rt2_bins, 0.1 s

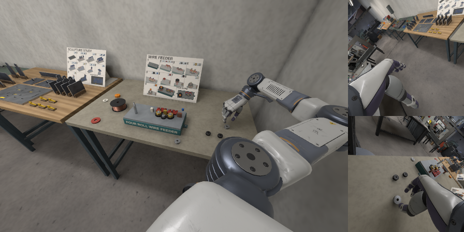R 151 -658 58, 0 0 -100, 59 81 1, 21, tips 15 22 124, 15 72 126, 6 43 74, -10 40 66, -21 39 59. L 515 366 574, 0 0 -100, -100 0 0, 96, tips 15 12 123, 21 -106 124, 4 -106 125, -13 -107 122, -28 -104 102. Base. Head -55 40. Camera 100 -69 507, 45 -63 -64, -81 -58 0

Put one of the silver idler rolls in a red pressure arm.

0 128 128 124 128 129 128 197 128 127 128 128 129 128 128 128 128 128 128 128 128 128 128 128 128 128 128 128 128 0 128 128 128 128 128 128 128 128 128 128 128 128 128 128 128 128 128 128 128 128
